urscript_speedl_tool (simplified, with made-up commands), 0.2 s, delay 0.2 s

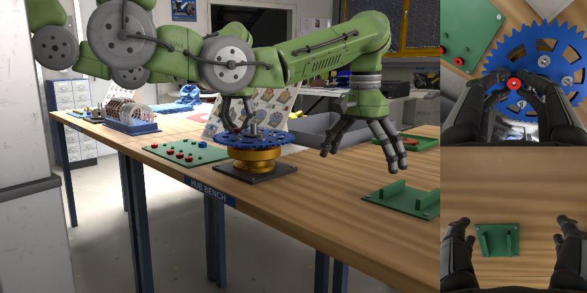R 293 222 731, 1 100 0, -60 1 80, 126, tips 19 -81 143, 18 80 143, -18 81 143, -18 -81 143. L 45 208 1038, 0 100 0, 96 0 -29, 9, tips 19 13 147, 18 -13 147, -18 -13 147, -18 13 147. Base. Camera 1183, -1 25 97, 100 3 0

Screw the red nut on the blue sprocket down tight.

right: speedl(in_tool([0.000, 0.000, 0.000, 0.00, 0.00, 0.00]), a=5)
right: rq_move(0)
right: set_thumb([0.000, 0.000, 0.000])
right: set_index([0.000, 0.000, 0.000])
right: set_middle([0.000, 0.000, 0.000])
right: set_ring([0.000, 0.000, 0.000])
left: speedl(in_tool([0.001, 0.001, -0.017, 0.01, 0.00, -2.19]), a=5)
left: rq_move(235)
left: set_thumb([0.000, 0.000, 0.000])
left: set_index([0.000, 0.000, 0.000])
left: set_middle([0.000, 0.000, 0.000])
left: set_ring([0.000, 0.000, 0.000])
set_base([0.000, 0.000, 0.00])
